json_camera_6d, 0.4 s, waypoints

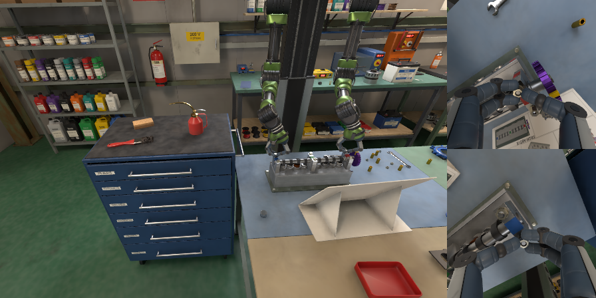R 272 36 1102, 1 83 56, -90 -24 37, 2, tips 0 -10 128, 12 8 130, -12 11 131. L 644 19 1115, 0 83 56, 83 31 -47, 1, tips 0 8 128, 12 -12 131, -12 -9 130. Base. Camera 802, -2 -83 -56
{"right": {"position": [0.272, 0.036, 1.102], "rotation": [-0.445, 0.504, -0.740, -0.895, -0.243, 0.373], "gripper": 0.002, "thumb": [0.000, -0.010, 0.128], "index": [0.012, 0.008, 0.130], "middle": [-0.012, 0.011, 0.131]}, "left": {"position": [0.644, 0.019, 1.115], "rotation": [0.561, -0.465, 0.685, 0.828, 0.311, -0.467], "gripper": 0.001, "thumb": [0.000, 0.008, 0.128], "index": [0.012, -0.012, 0.131], "middle": [-0.012, -0.009, 0.130]}, "base": [0.000, 0.000, 0.000]}

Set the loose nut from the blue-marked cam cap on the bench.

{"right": {"position": [0.272, 0.033, 1.106], "rotation": [0.545, 0.459, -0.701, -0.838, 0.314, -0.446], "gripper": 0.000, "thumb": [0.000, -0.004, 0.124], "index": [0.012, 0.002, 0.126], "middle": [-0.012, 0.003, 0.127]}, "left": {"position": [0.644, 0.016, 1.119], "rotation": [-0.448, -0.490, 0.748, 0.894, -0.259, 0.366], "gripper": 0.000, "thumb": [0.000, 0.001, 0.124], "index": [0.012, -0.004, 0.127], "middle": [-0.012, -0.003, 0.127]}, "base": [0.000, 0.000, 0.000]}
